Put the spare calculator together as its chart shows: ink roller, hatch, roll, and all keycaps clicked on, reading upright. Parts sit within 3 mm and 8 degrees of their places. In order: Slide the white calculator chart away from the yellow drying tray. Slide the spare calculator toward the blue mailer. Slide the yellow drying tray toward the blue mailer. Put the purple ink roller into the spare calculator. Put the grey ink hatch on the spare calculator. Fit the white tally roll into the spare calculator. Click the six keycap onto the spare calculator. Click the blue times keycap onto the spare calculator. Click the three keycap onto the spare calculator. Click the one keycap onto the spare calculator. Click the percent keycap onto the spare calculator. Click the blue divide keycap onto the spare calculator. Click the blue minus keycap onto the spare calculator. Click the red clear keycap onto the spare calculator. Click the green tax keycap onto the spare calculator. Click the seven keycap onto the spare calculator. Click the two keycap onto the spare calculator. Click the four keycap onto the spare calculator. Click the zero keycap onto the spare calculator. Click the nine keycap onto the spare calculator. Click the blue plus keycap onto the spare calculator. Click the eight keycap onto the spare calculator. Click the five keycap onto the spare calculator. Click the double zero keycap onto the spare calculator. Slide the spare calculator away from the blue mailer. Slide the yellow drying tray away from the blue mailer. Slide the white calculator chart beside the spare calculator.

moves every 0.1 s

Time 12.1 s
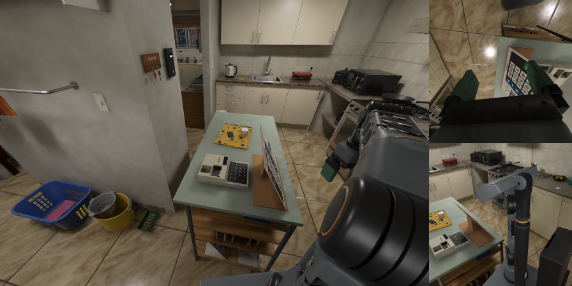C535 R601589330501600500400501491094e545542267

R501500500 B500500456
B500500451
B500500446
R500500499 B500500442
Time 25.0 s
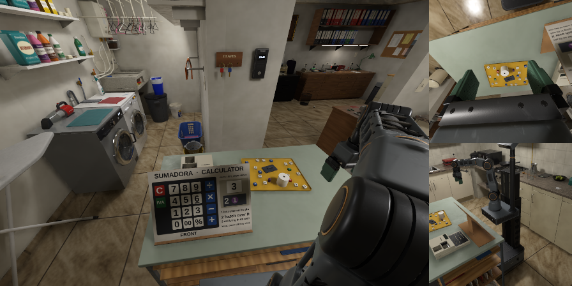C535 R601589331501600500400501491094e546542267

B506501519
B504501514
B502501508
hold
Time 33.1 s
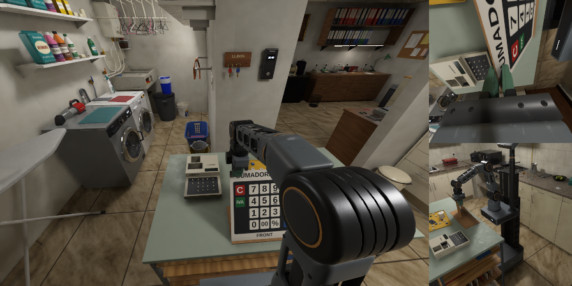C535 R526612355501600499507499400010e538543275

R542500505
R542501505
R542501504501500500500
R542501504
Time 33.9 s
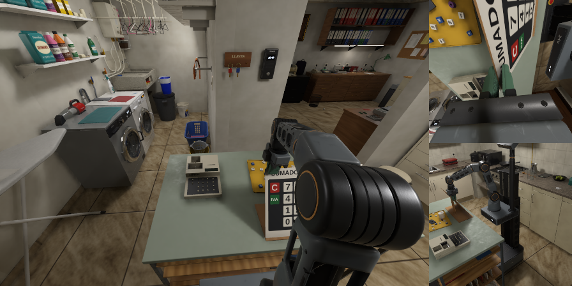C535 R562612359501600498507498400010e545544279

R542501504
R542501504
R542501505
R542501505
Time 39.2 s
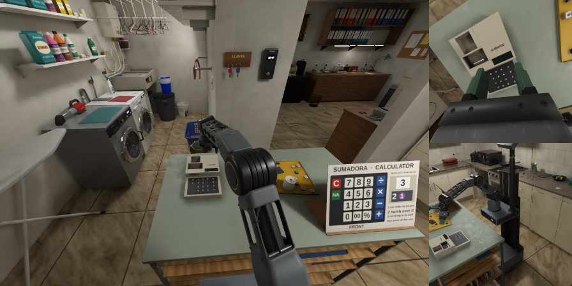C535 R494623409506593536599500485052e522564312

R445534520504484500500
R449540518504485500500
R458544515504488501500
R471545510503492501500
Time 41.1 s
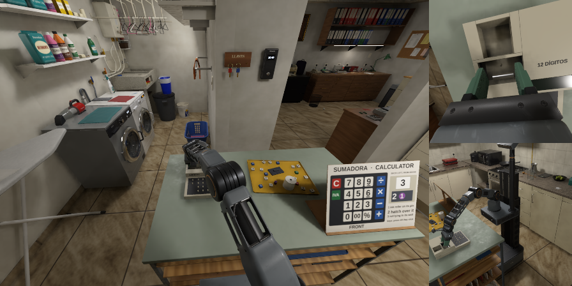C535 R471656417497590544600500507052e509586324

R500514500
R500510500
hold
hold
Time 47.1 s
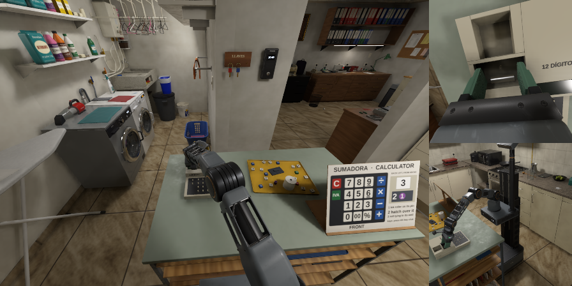C535 R471660417497590544600500507059e509587324

R500500484
R501500478
R501501474
R500501471
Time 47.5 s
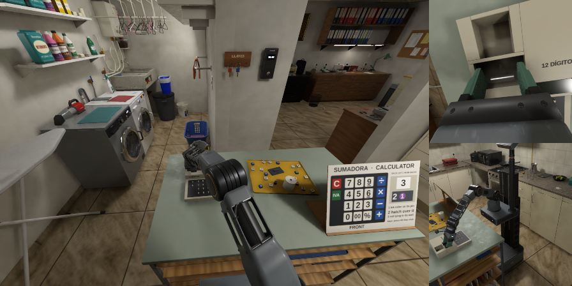C535 R471660412496588547600500509059e509581320

R500501466
R501501462
R501500461
R502501463
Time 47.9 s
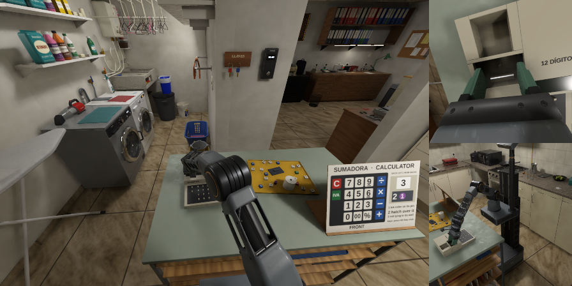C535 R471660401494588546599501511059e509574315

R502501463
R503501462
R503501463
R503501465
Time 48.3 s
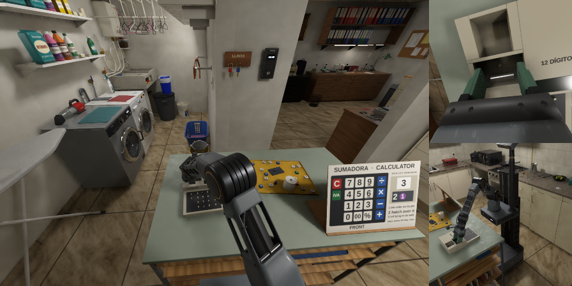C535 R471660391494589546599501511059e510567309

R502501465
R502501467
R502501471
R503501474
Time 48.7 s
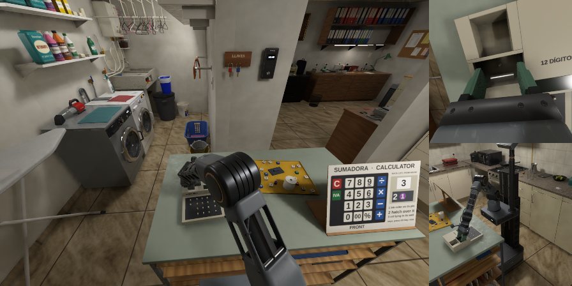C535 R471660382494589546599500511059e511563304

R503501477
R503501479
R502501483
R502501489
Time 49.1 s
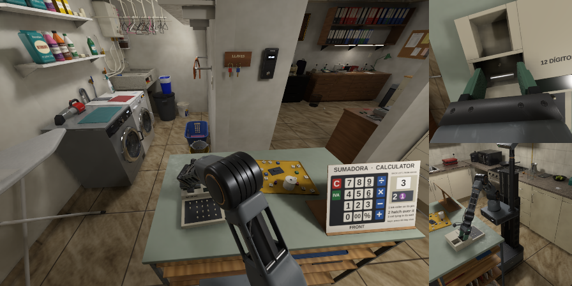C535 R471660379495589546599501511059e511561302

R502501494
R502501498
hold
R502501499
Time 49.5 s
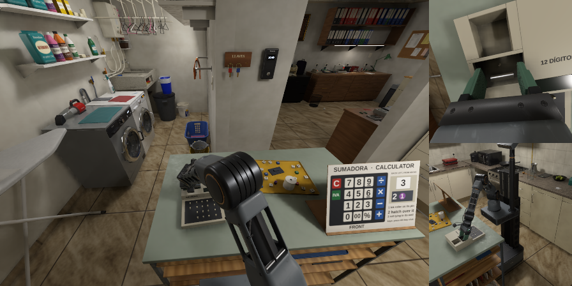C535 R471660379495589545599500511060e511561303

hold
hold
hold
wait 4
R502501499
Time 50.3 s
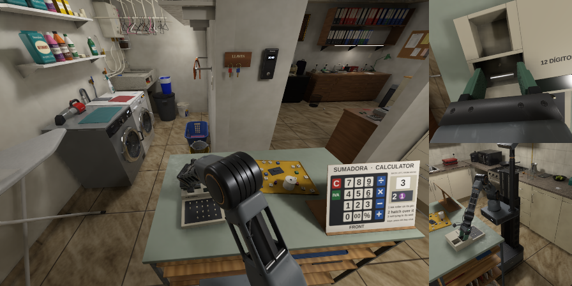C535 R471660379495589544599500511060e511561303

hold
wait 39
R502501499499504499460
R502501499499504499490
R502501499499504499490
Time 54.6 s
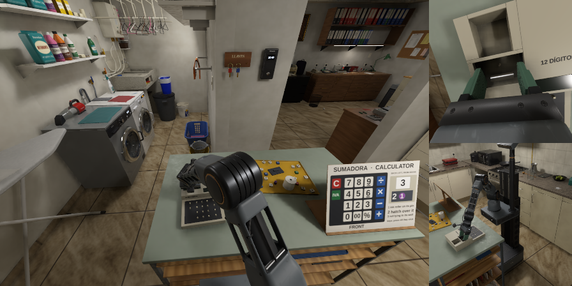C535 R471660379495590544599500511060e511561303

R502501499499504499490
R500501499500503500466
hold
hold
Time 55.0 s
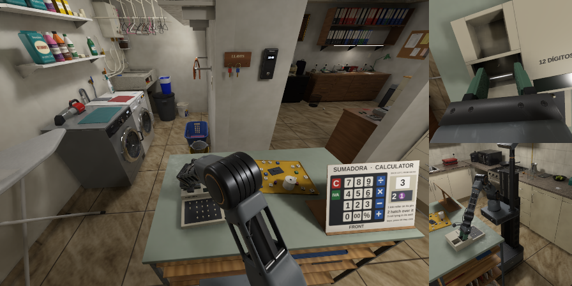C535 R472660379496590544600500508050e510562303

hold
hold
hold
hold
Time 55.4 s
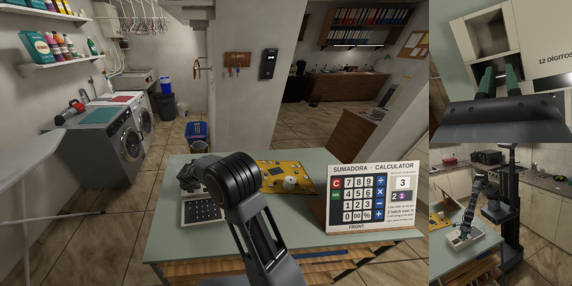C535 R472660379497590544600500507018e510562303

hold
hold
R500495499
R500486499
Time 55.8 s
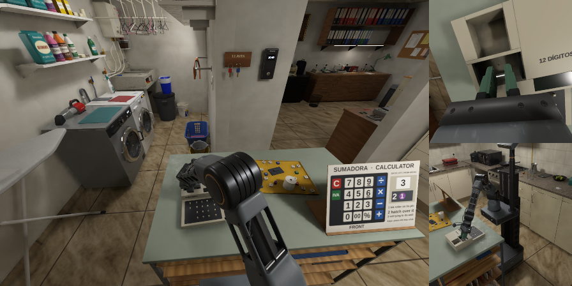C535 R472658379497590544600500507018e511561303

R510481500499504500500
R526482500497510500500
R545487500495517500500
R560491500494522500500
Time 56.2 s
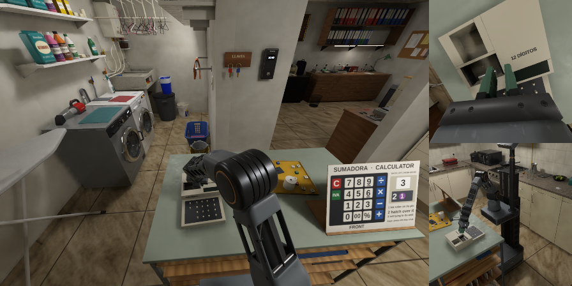C535 R485652379504592539599500489018e516557300

R568496500493526501500
R571499499493527502500
R572501498493527502500
R571502499493528503500
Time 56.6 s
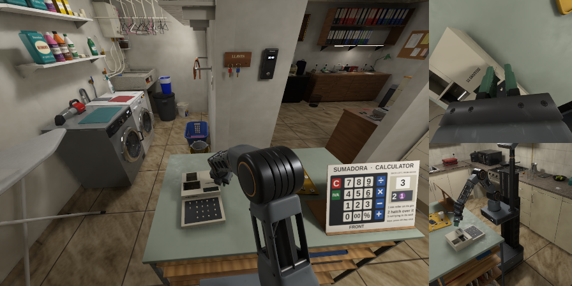C535 R516651378514596526587501451018e527554300

R571504499493528504500
R570505499494527504500
R570506499495527504500
R570508499495528505500
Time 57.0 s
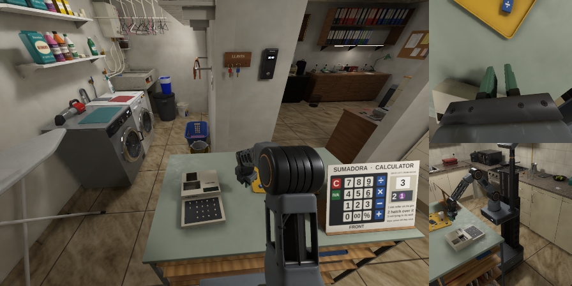C535 R546654378514598511561500420018e538555304

R569509500496528505500
R569510500497527506500
R568512500497526506500
R567514500498526506500
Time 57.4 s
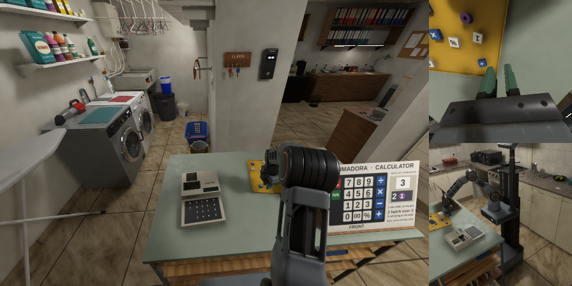C535 R575658378507600502524500403018e552560309

R561517500499524506500
R552519500499521505500
R537519500499515503500
R520516500500508501500
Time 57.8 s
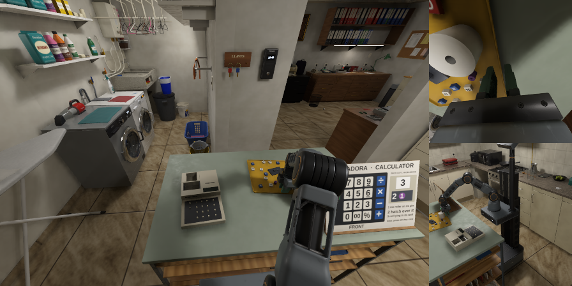C535 R595666378500600499497499400018e565569314

R508511500501503500500
hold
hold
R499500500500500500500
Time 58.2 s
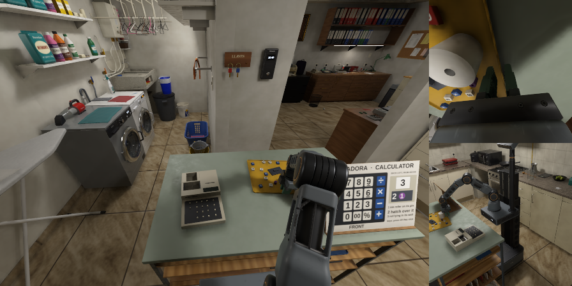C535 R596668378500600500496500400018e566570315

hold
R500500500
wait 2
R501505501
R501511501500500499500
R501513501
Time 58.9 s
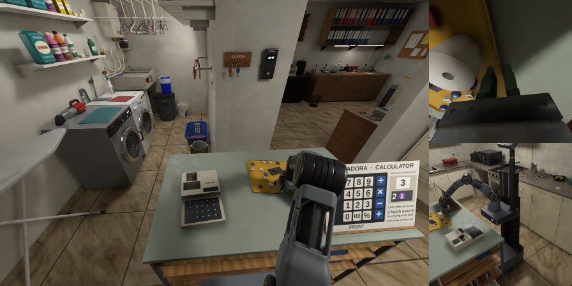C535 R596669378500600500496500400018e567571316

R500511500
R500506500
hold
hold
R500500500500500500482
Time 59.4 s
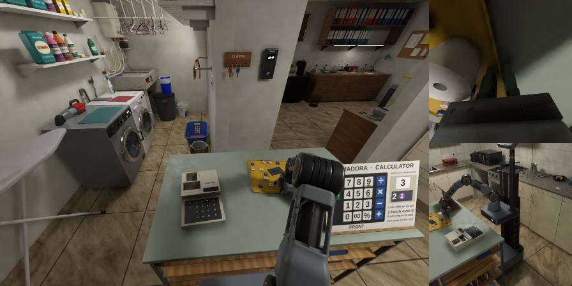C535 R596673378501600500496500400018e567573317

R500500500
hold
hold
hold
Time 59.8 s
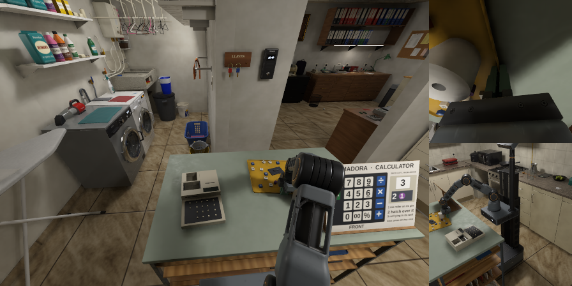C535 R596673378501600500496500400003e567573317

hold
R499500500
R494500500
R486500499
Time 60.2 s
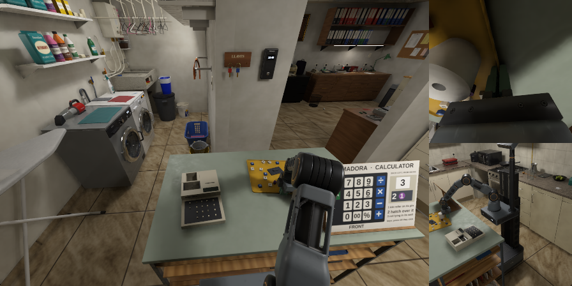C535 R594673378501600500495500400003e566573317

R476500498
R469500497
R463500497500498500500
R460500496
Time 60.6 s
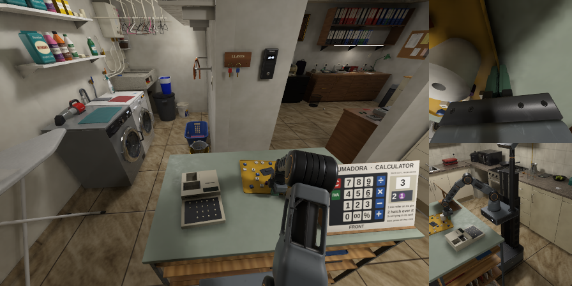C535 R581673377501600501496501400003e560569316

R460500495499498500500
R461499492499498500500
R464499484
R469499475500498500500
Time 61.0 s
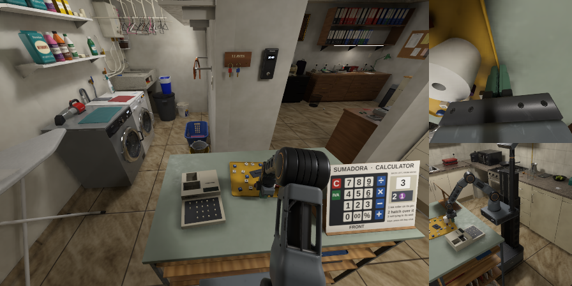C535 R565673371501600500497500400003e553564314

R478499468
R487499463
R495499459
R500499457
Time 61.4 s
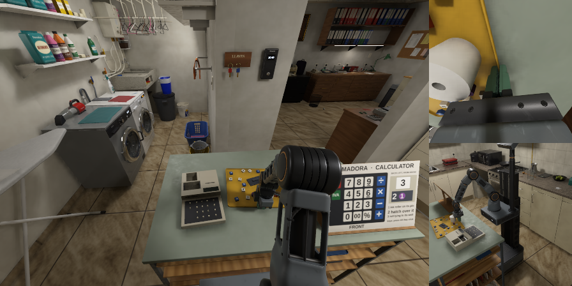C535 R560673355501600501499501400003e549557306

R502498458
R502498458
R502499459
R502499461
